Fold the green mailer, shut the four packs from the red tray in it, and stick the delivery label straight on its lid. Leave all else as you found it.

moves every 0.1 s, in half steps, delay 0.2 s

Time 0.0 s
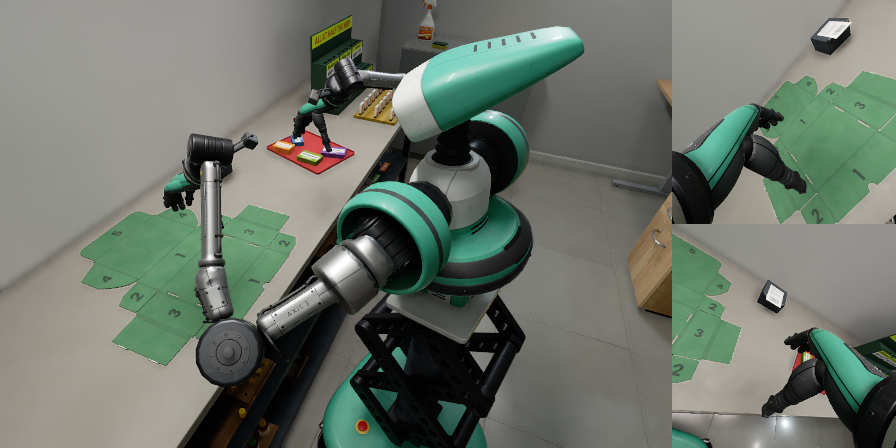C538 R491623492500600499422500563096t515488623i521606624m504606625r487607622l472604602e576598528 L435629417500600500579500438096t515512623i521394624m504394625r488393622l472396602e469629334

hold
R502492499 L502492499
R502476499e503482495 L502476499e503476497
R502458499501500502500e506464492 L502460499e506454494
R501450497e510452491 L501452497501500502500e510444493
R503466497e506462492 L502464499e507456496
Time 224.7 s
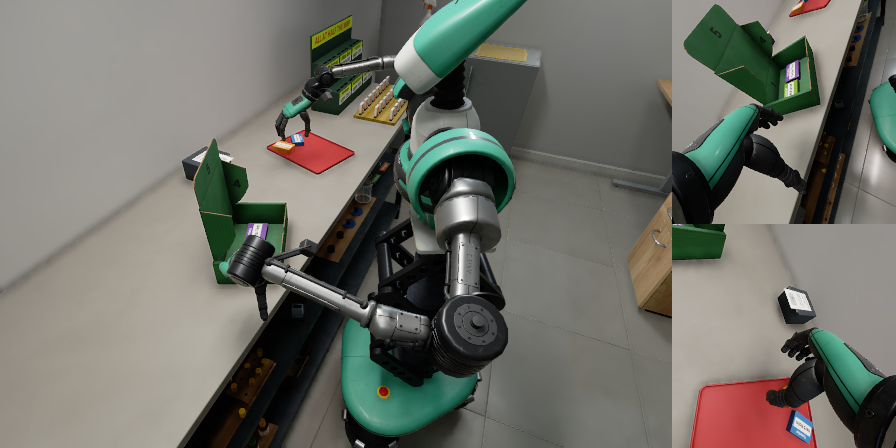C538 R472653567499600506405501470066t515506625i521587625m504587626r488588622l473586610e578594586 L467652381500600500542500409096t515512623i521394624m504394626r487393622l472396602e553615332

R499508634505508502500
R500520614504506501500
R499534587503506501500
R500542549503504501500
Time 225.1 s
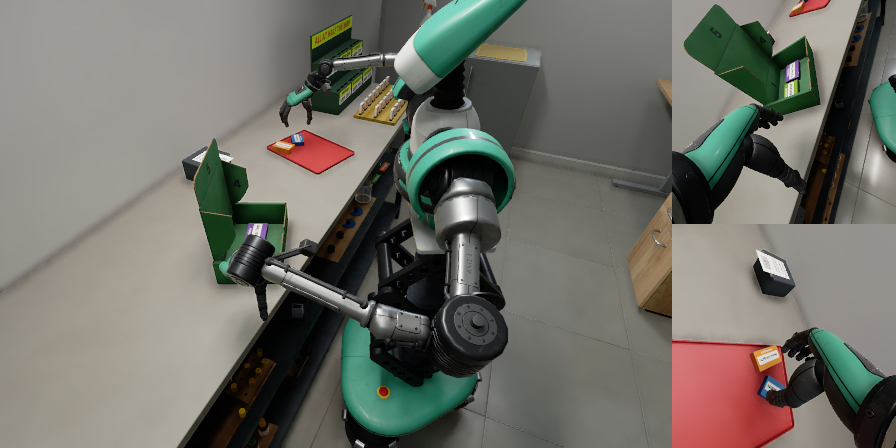C538 R472655595498600509403500476066t515506625i521587625m504587626r488588622l473586610e577594586 L467652381500600500542500409096t515512623i521394624m504394626r487393622l472396602e553615332

R500542517
R501528502
hold
hold
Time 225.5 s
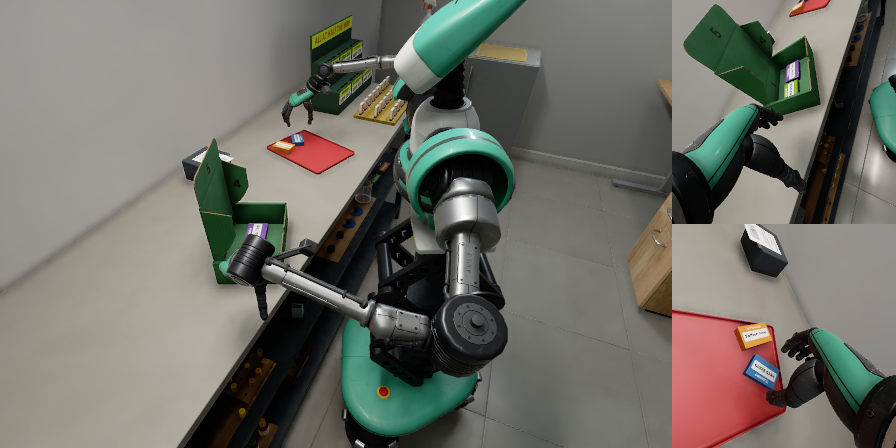C538 R471664604498600510402500478066t515506625i521587625m504587626r488588622l473586610e575596586 L467652381500600500542500409096t515512623i521394624m504394626r487393622l472396602e553615332

hold
R497512497497500499500
R492528496495500498500
R492550496495500498500
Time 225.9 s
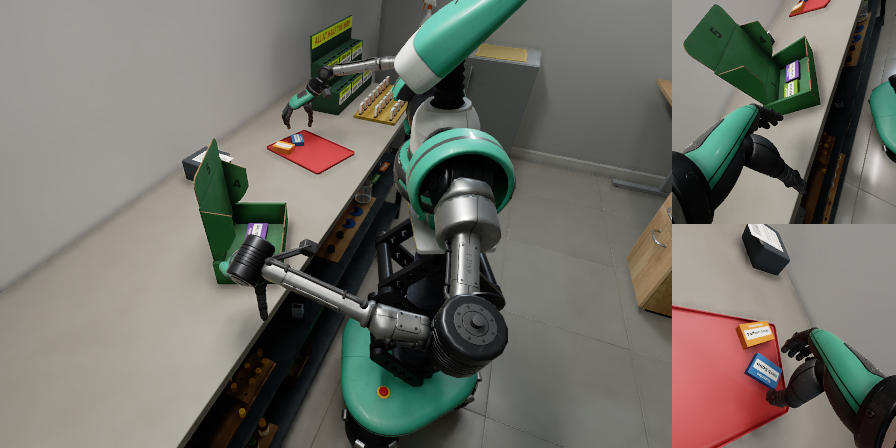C538 R471665604498600509402500478066t515506625i521587625m504587626r488588622l473586610e574596586 L467652381500600500542500409096t515512623i521394624m504394626r487393622l472396602e553615332

R496558499
R500548500498500501500
R503530501
R501520497
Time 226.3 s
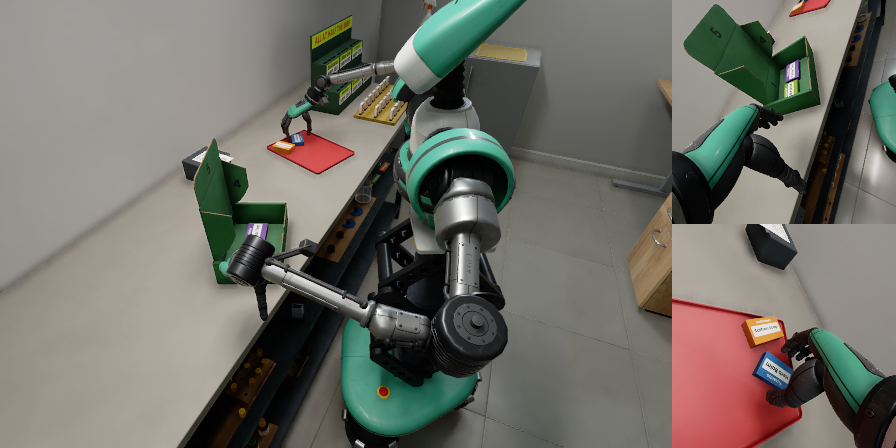C538 R470676604499600507402501478066t515506625i521587625m504587626r488588622l473586610e570598586 L467652381500600500542500409096t515512623i521394624m504394626r487393622l472396602e553615332

R499520498
R500512500
hold
hold
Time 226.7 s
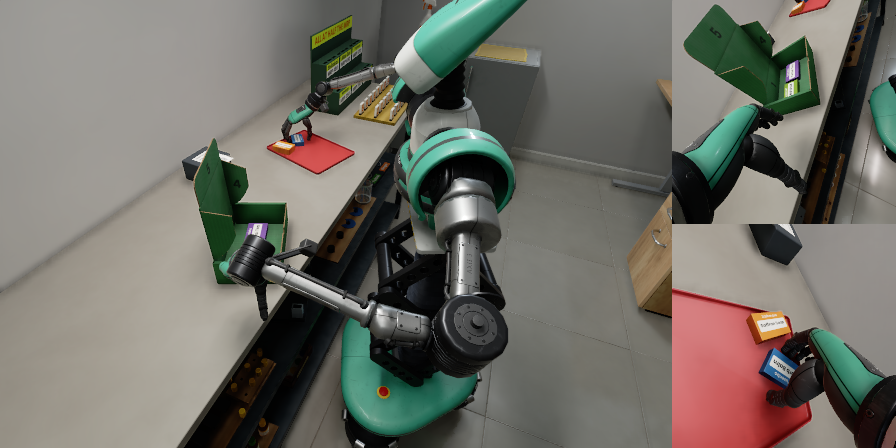C538 R470679603499600506402500478066t515506625i521587625m504587626r488588622l473586610e569599587 L467652381500600500542500409096t515512623i521394624m504394626r487393622l472396602e553615332

hold
R498500501t500504500i500495500m500495500r500495500l499499499
R496500501497500499500l499499499
R496500501495500498500t500504500m500495500r500495500l499500499
R496498501494500500500t500504500i500495500m500495500r500495500l499503498
R496498499494500500500t500504500i500495500m500495500r500495500l499504498
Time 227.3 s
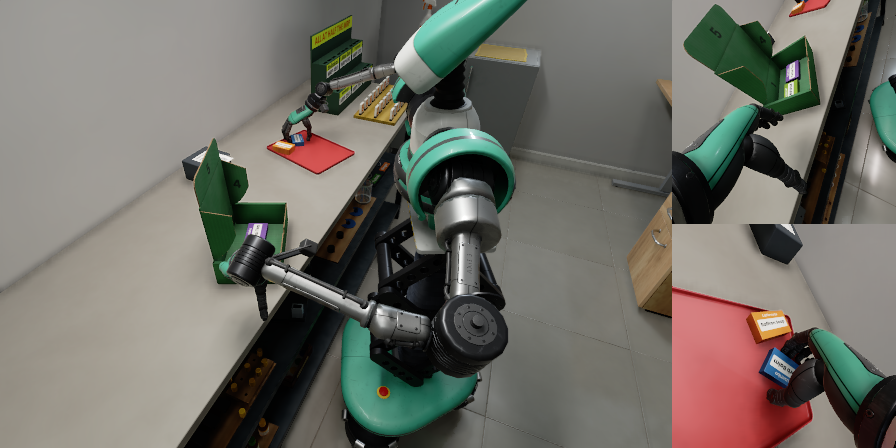C538 R470680604499600505402500479059t515509625i521583625m504583626r488584622l473583611e568599587 L467652381500600500542500409096t515512623i521394624m504394626r487393622l472396602e553615332

R498500501t500504500i500495500m500495500r500495500l499505498
R498500501497500499500t500504500i500495500m500494500r500495500l499508498
Rt500504500i500495500m500494500r500495500
Rt499504500i500495500m500494500r500495500
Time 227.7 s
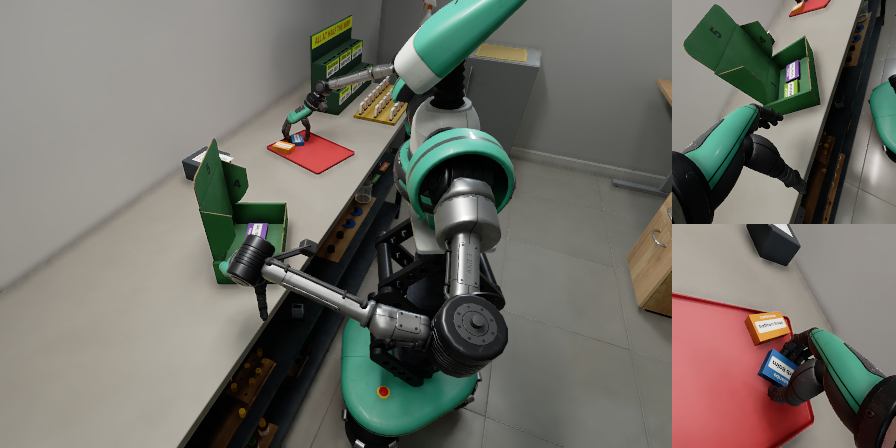C538 R469679604500600502402500478049t515514625i521578625m504577626r488578622l473583611e567600586 L467652381500600500542500409096t515512623i521394624m504394626r487393622l472396602e553615332

Rt499500500i500495500m500497500r500495500
Ri500499500r500494500
Rt500506499i500498499m500498499r500495500
Rt501510499i500498499r500499500
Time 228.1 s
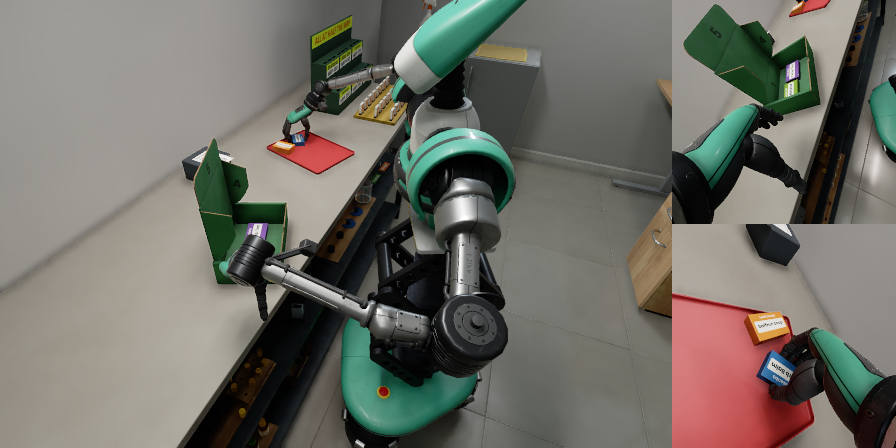C538 R469679604500600501402500478043t515514625i521572626m504572626r488572622l472590609e567600586 L467652381500600500542500409096t515512623i521394624m504394626r487393622l472396602e553615332

R502496499i500497499r500499500
R502480499m500498499
R500458500i500496499m500497499r500498499
R500428500t499507499
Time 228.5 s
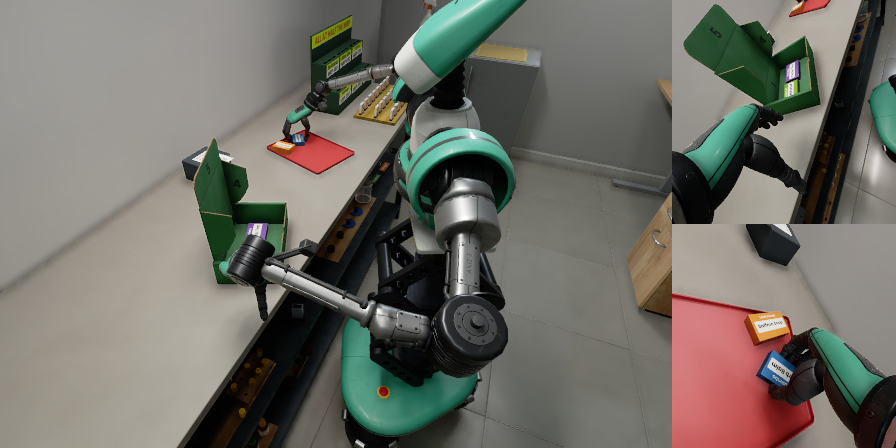C538 R470679604500600501402500478042t516516624i521573625m504572625r487571622l472590609e567600587 L467652381500600500542500409096t515512623i521394624m504394626r487393622l472396602e553615332

R499408492i500496500
R501400466500498500500
R502412429500496500500
R504442390500492500500e529492498
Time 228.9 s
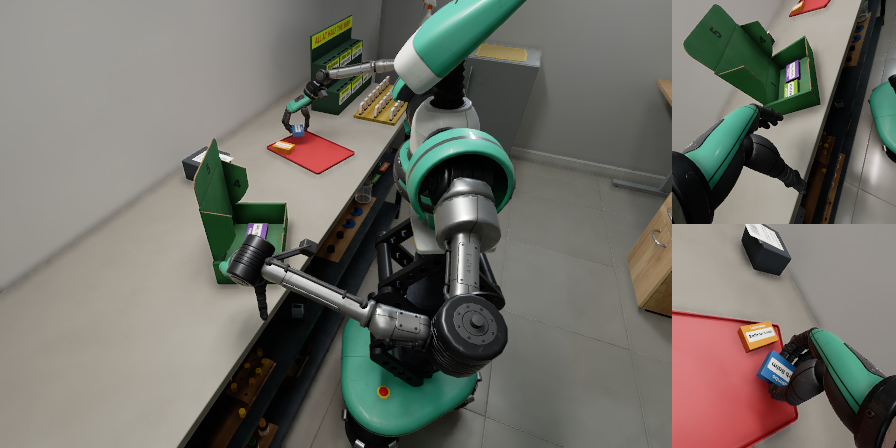C538 R469664603500600502402500478042t516515624i521572625m504572625r487571622l472590609e572596586 L467652381500600500542500409096t515512623i521394624m504394626r487393622l472396602e553615332

R502474363497490499500t499508499m500498500r500499500
R501490349497490499500
R503494346497490499500
R503494346498490501500
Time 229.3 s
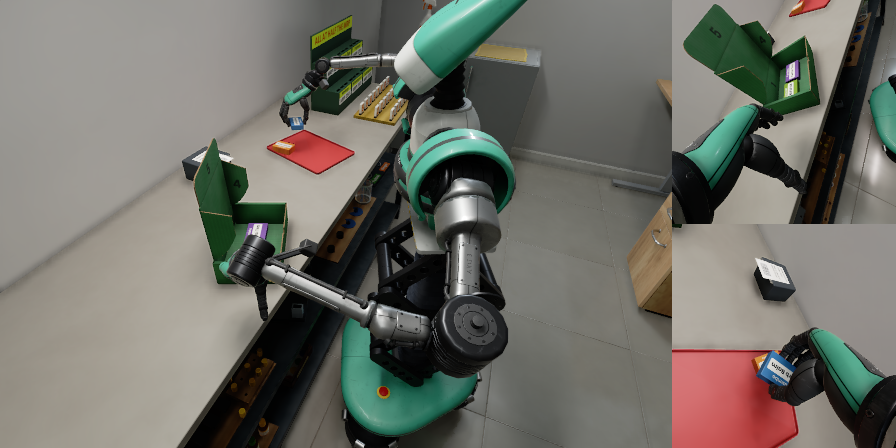C538 R470653579500600502404500473042t515515624i521572625m504572625r487571622l472590609e577595586 L467652381500600500542500409096t515512623i521394624m504394626r487393622l472396602e553615332

R503494346498490501500
R503494346497490499500
R503494348497490499500
R503494348497490499500
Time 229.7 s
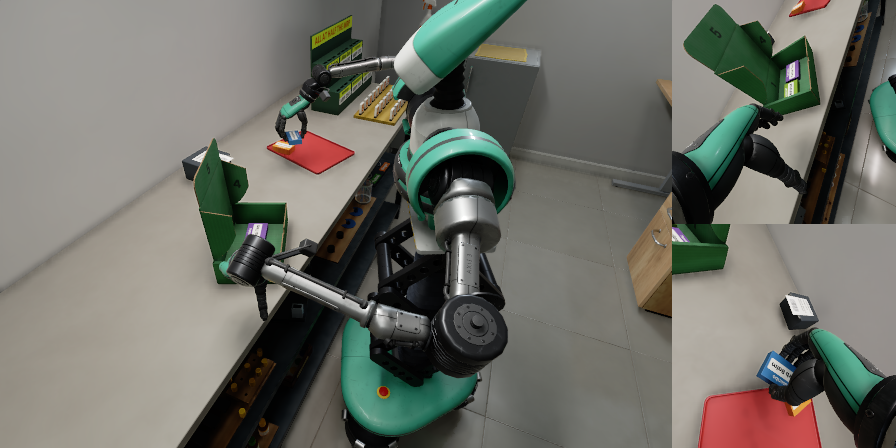C538 R471652547499600501406500466042t515516624i521572625m504572626r487571622l472590609e571596586 L467652381500600500542500409096t515512623i521394624m504394626r487393622l472396602e553615332

R503494348498490501500
R503494348498490501500e396532482
R501494349497492499500
R500494351498500501500
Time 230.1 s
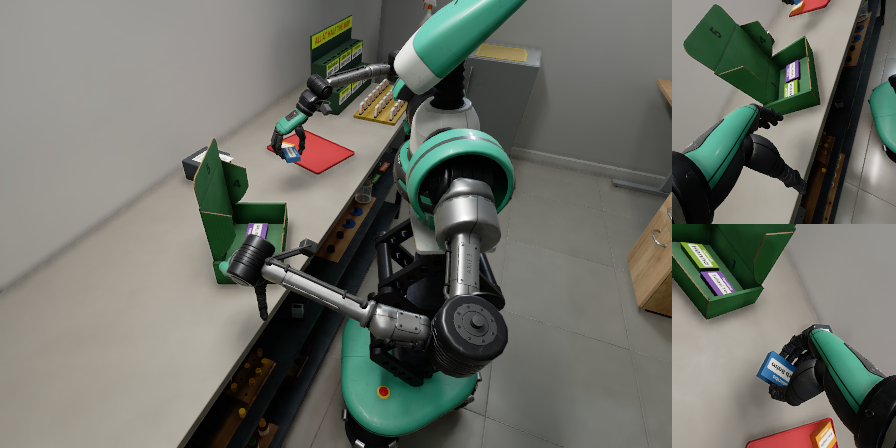C538 R472651516500600500409500460042t515516624i521572625m504572626r487571622l472590609e553603585 L467652381500600500542500409096t515512623i521394624m504394626r487393622l472396602e553615332

R500500356500510500500
R496502363500524500500
R491504367500536500500e367530388
R490508370500542500500e377522370
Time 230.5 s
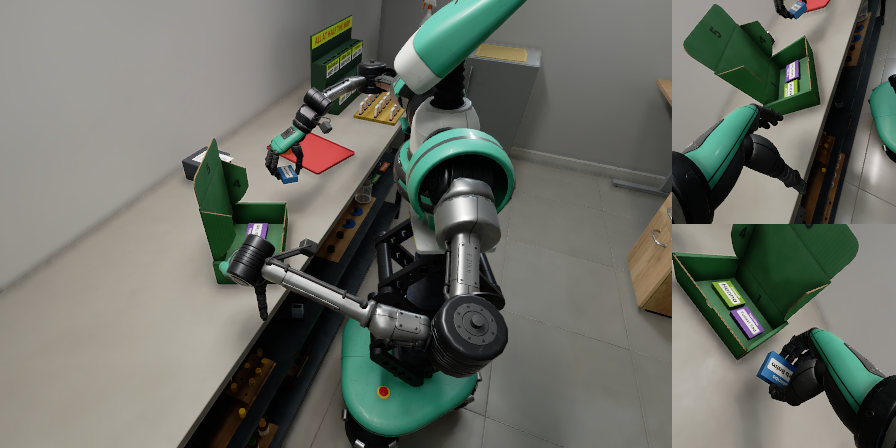C538 R472650486500600501407500462042t515516624i521572625m504572626r487571622l472590609e526611571 L467652381500600500542500409096t515512623i521394624m504394626r487393622l472396602e553615332

R484510376501542502500
R466516404501532502500
R446518437501520502500
R432520469
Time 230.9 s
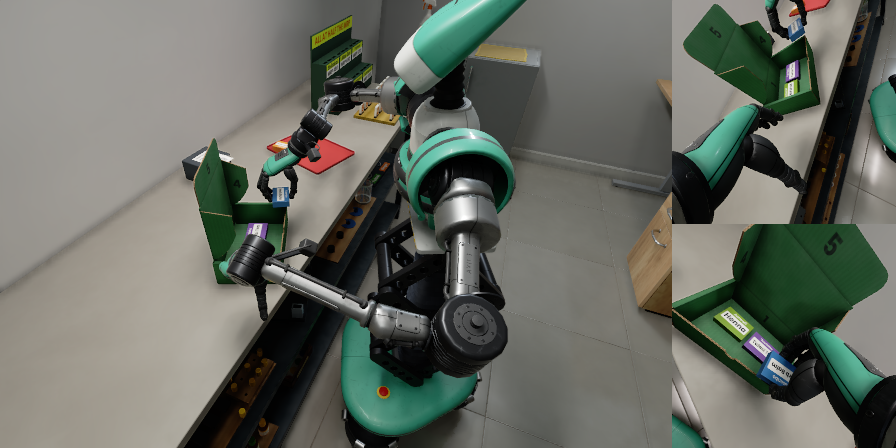C538 R469652460500600501401500490042t515516624i521572625m504572626r487571622l472590609e505615545 L467652381500600500542500409096t515512623i521394624m504394626r487393622l472396602e553615332

R432520488
R457514498498500501500
R483504500
hold
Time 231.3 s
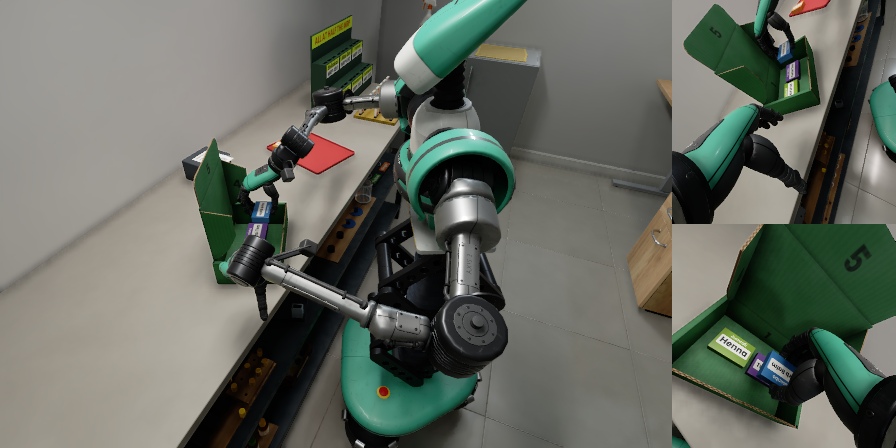C538 R456656454500600502400500496042t515516624i521572625m504572626r487571622l472590609e502616538 L467652381500600500542500409096t515512623i521394624m504394626r487393622l472396602e553615332

hold
R489530506e503504501
R477560508e504514501
R479574507
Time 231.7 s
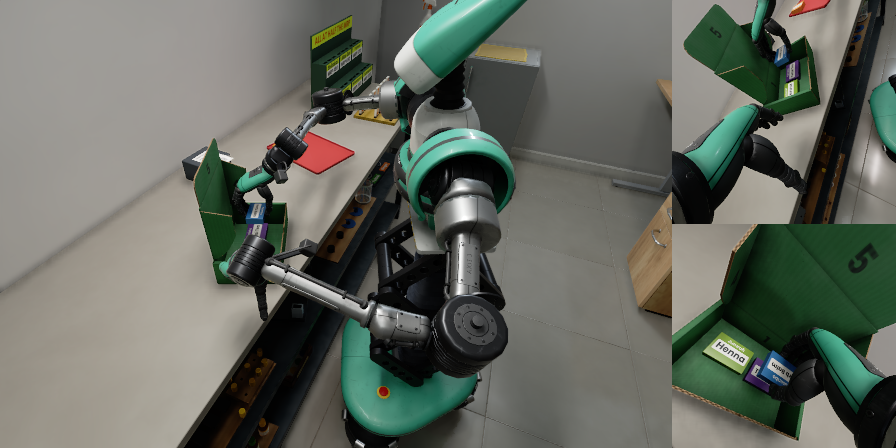C538 R455657454500600501400500496042t515516624i521572625m504572626r487571622l472590609e502617538 L467652381500600500542500409096t515512623i521394624m504394626r487393622l472396602e553615332

R491570503500500500500
R499550503
R501528502
R501516502
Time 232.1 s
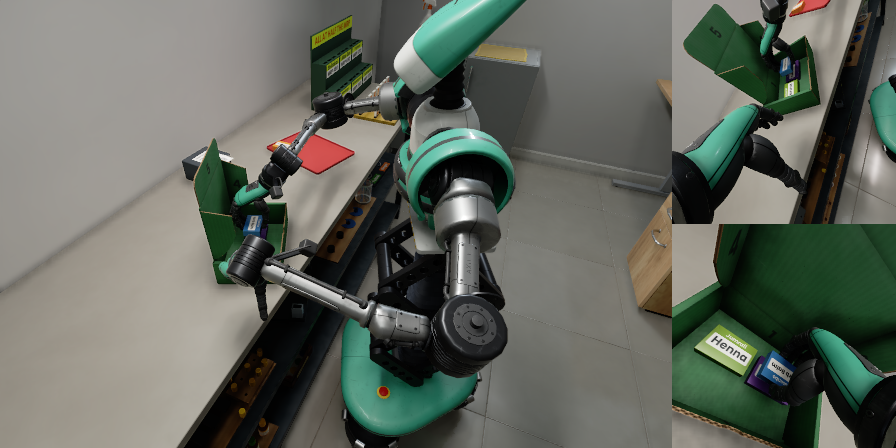C538 R452671455500600501400500496042t515516624i521572625m504572626r487571622l472590609e504622538 L467652381500600500542500409096t515512623i521394624m504394626r487393622l472396602e553615332

R500514500
hold
R500504500
hold
